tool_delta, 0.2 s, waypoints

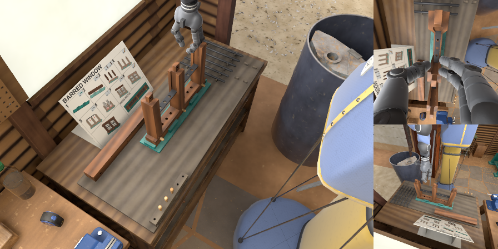R 3 852 958, -4 100 2, 85 5 -52, 18, tips 0 -23 177, 15 17 178, -15 18 178. Base. Camera 1239, 0 83 56, 100 0 0

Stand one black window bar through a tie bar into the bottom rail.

R502523509505493506482t500513495i500491497m500490497 B500500500
